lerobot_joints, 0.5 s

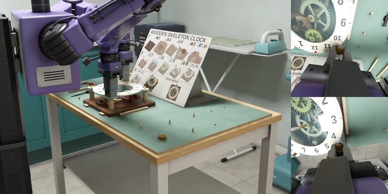R joints 123 19 63 135 -57 -69 111, 271 -28 95, 0 0 -100, 21 -98 0, 25. L joints 113 51 62 127 -59 -88 -76, 394 161 95, 0 0 -100, -12 99 0, 25. Torso joints 752. Base. Camera -139 -1334 501, 37 88 -30, 92 -40 -2
{"right_j1.pos": 122.9, "right_j2.pos": 19.1, "right_j3.pos": 63.2, "right_j4.pos": 134.6, "right_j5.pos": -56.6, "right_j6.pos": -69.2, "right_j7.pos": 111.3, "right_grip.pos": 26, "left_j1.pos": 112.9, "left_j2.pos": 51.3, "left_j3.pos": 61.9, "left_j4.pos": 126.7, "left_j5.pos": -58.8, "left_j6.pos": -87.9, "left_j7.pos": -76.3, "left_grip.pos": 27, "t1.pos": 752.5, "forward.pos": 0.0, "left.pos": 0.0, "turn_left.pos": 0.0}

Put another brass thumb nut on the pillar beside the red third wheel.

{"right_j1.pos": 123.8, "right_j2.pos": 19.6, "right_j3.pos": 64.0, "right_j4.pos": 134.7, "right_j5.pos": -54.9, "right_j6.pos": -69.8, "right_j7.pos": 111.2, "right_grip.pos": 42, "left_j1.pos": 113.8, "left_j2.pos": 51.5, "left_j3.pos": 62.3, "left_j4.pos": 126.7, "left_j5.pos": -57.4, "left_j6.pos": -88.7, "left_j7.pos": -76.8, "left_grip.pos": 43, "t1.pos": 752.5, "forward.pos": -0.2, "left.pos": 0.0, "turn_left.pos": 0.0}
